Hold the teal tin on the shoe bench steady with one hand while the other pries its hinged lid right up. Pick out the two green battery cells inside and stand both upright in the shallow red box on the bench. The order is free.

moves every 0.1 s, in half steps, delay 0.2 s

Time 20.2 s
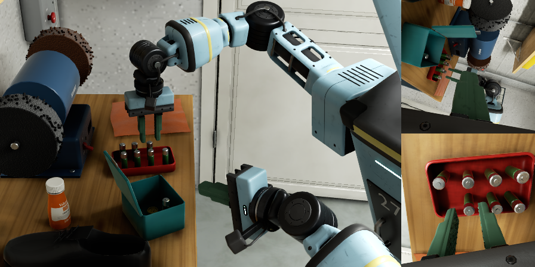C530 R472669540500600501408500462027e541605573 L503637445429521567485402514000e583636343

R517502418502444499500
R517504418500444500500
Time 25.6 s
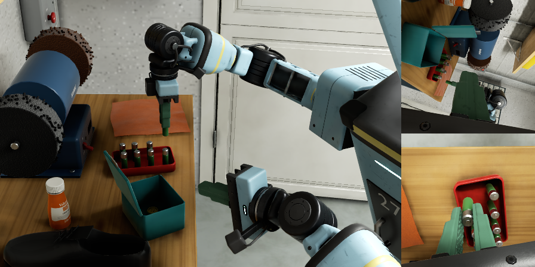C530 R480664545500600499524499403013e542638580 L503637445429521567485402514000e583636343

hold
R495514496500498500500
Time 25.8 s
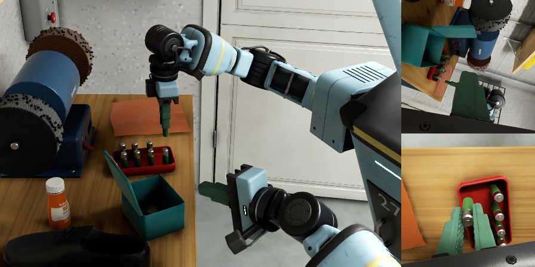C530 R480665546500600500524500403013e542639580 L503637445429521567485402514000e583636343

R491532494e504498502
R492550495
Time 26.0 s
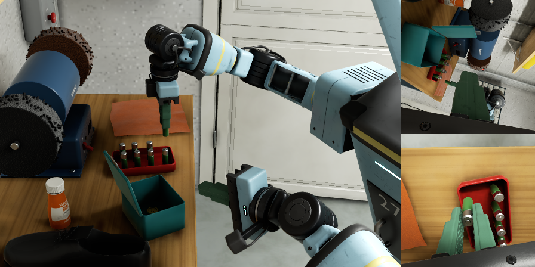C530 R480665546500600500524500403013e542639580 L503637445429521567485402514000e583636343

R495560496
R496554498498500501500e508528502
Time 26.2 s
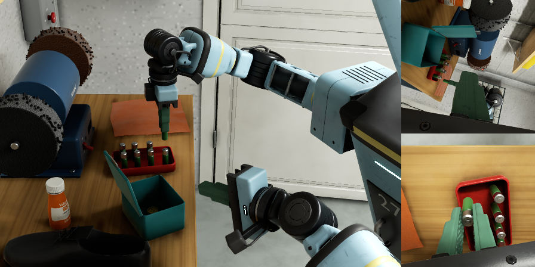C530 R479670545500600500525500403013e543640581 L503637445429521567485402514000e583636343

R497536499e507510503
R500520500e504502502
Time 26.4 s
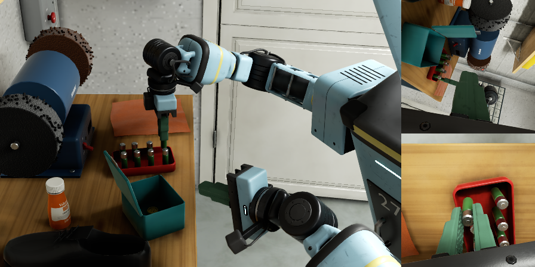C530 R479675545500600500525500403013e543642581 L503637445429521567485402514000e583636343

R502512499
R500504500
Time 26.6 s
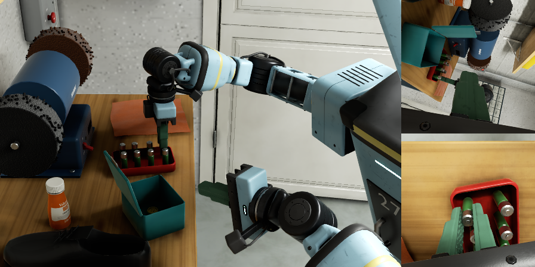C530 R479680545500600500525500403013e544643581 L503637445429521567485402514000e583636343

hold
hold
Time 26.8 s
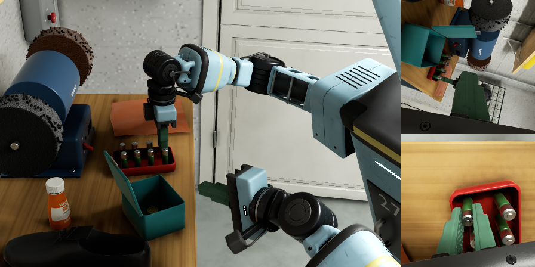C530 R479681545500600500525500403013e544643581 L503637445429521567485402514000e583636343

R500502500500500500510
R500500500
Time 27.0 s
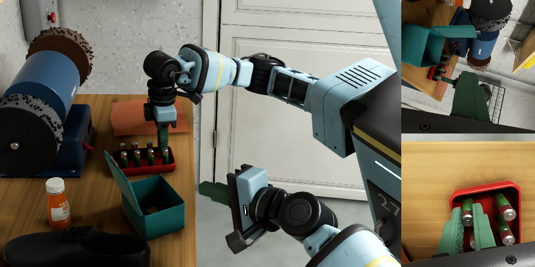C530 R479681545500600499525500403013e544644581 L503637445429521567485402514000e583636343

hold
hold
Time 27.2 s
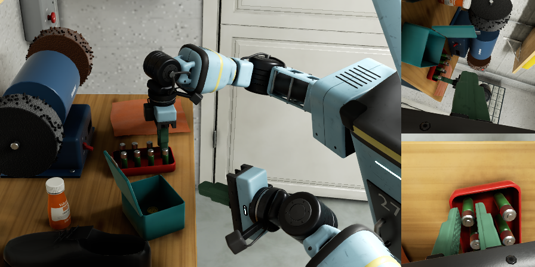C530 R479681545500600499525500403023e544644581 L503637445429521567485402514000e583636343

hold
hold
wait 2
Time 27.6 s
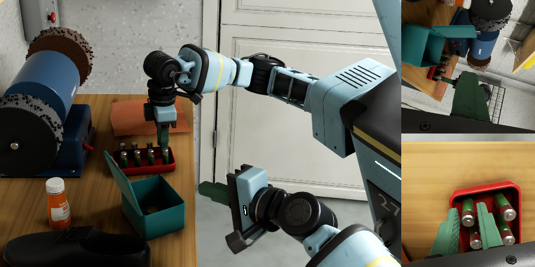C530 R479681545500600499525500403023e544644581 L503637445429521567485402514000e583636343

R500488500
R500474500
R500454500
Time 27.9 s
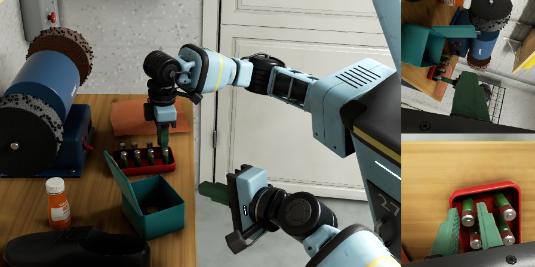C530 R479680545500600500525500403023e544643581 L503637445429521567485402514000e583636343

R500438500
R500426500
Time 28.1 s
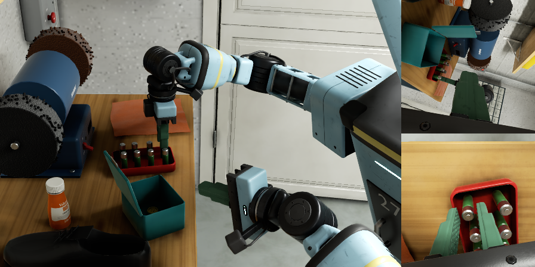C530 R479675545500600499525500403023e544641581 L503637445429521567485402514000e583636343

R502426499
R503438501
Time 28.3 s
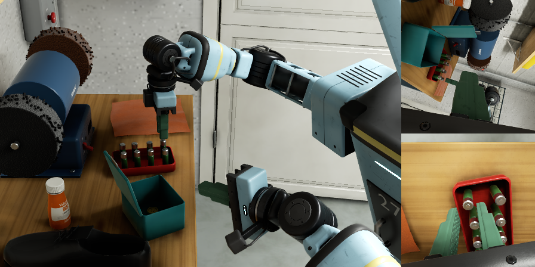C530 R479667545500600499525500403023e543636581 L503637445429521567485402514000e583636343

R500456500
R500478500
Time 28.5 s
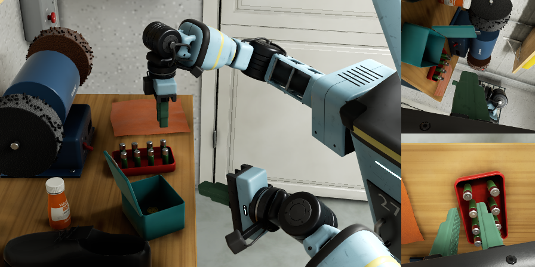C530 R479660545500600499525500403023e542631580 L503637445429521567485402514000e583636343

hold
hold
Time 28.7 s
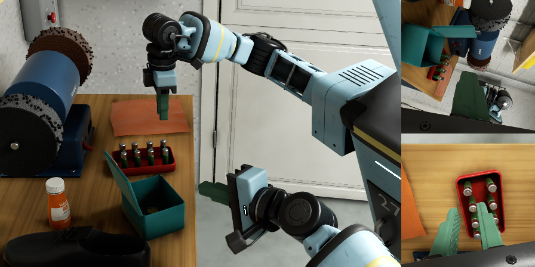C530 R479657545500600500525500403023e542628580 L503637445429521567485402514000e583636343

hold
hold
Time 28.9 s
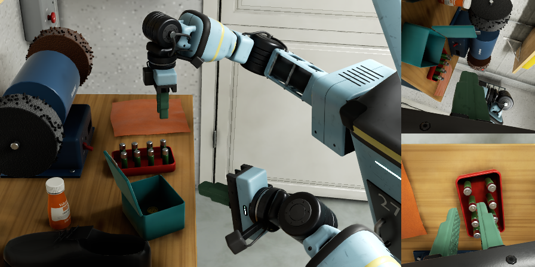C530 R479657545500600499525500403023e542629580 L503637445429521567485402514000e583636343

R500500500
hold
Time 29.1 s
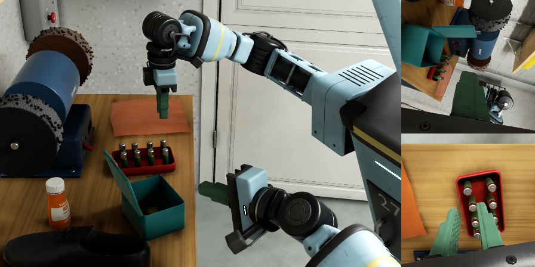C530 R479657545500600499525500403023e542629580 L503637445429521567485402514000e583636343

hold
hold
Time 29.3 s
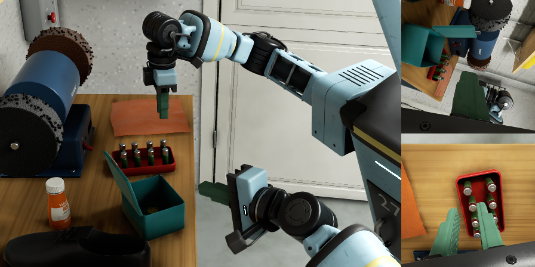C530 R479657545500600499525500403023e542629580 L503637445429521567485402514000e583636343

hold
hold
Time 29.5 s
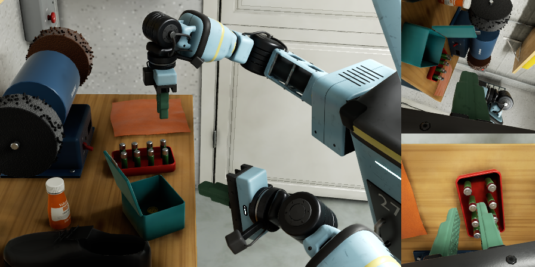C530 R479657545500600499525500403023e542629580 L503637445429521567485402514000e583636343

done
